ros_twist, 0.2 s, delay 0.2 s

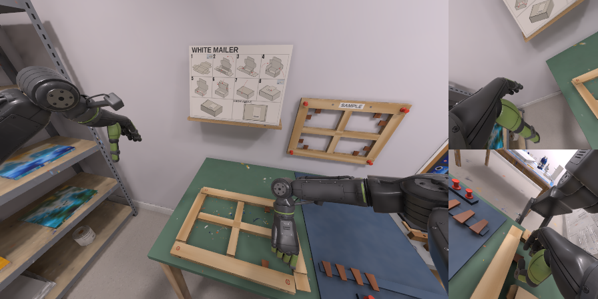R 351 -192 29, -3 -9 -100, -99 13 1, 11, tips 18 28 106, 18 65 108, 6 44 74, -10 40 66, -22 39 59. L 502 331 337, 1 0 -100, -100 0 -1, 96, tips 15 12 123, 21 -106 124, 4 -106 125, -13 -107 122, -28 -104 102. Base. Camera 112 5 589, 84 4 -54, 5 -100 0

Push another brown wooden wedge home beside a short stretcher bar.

right_twist: {linear: {x: 0.001, y: -0.002, z: 0.039}, angular: {x: 0.00, y: 0.00, z: 0.00}}
right_gripper: {position: 0.011}
right_thumb: {thumb_x: 0.000, thumb_y: 0.000, thumb_z: 0.000}
right_index: {index_x: 0.000, index_y: 0.000, index_z: 0.000}
right_middle: {middle_x: 0.000, middle_y: 0.000, middle_z: 0.000}
right_ring: {ring_x: 0.000, ring_y: 0.000, ring_z: 0.000}
right_little: {little_x: 0.000, little_y: 0.000, little_z: 0.000}
left_twist: {linear: {x: 0.000, y: 0.000, z: 0.000}, angular: {x: 0.00, y: 0.00, z: 0.00}}
left_gripper: {position: 0.096}
left_thumb: {thumb_x: 0.000, thumb_y: 0.000, thumb_z: 0.000}
left_index: {index_x: 0.000, index_y: 0.000, index_z: 0.000}
left_middle: {middle_x: 0.000, middle_y: 0.000, middle_z: 0.000}
left_ring: {ring_x: 0.000, ring_y: 0.000, ring_z: 0.000}
left_little: {little_x: 0.000, little_y: 0.000, little_z: 0.000}
cmd_vel: {linear: {x: 0.000, y: 0.000}, angular: {z: 0.00}}
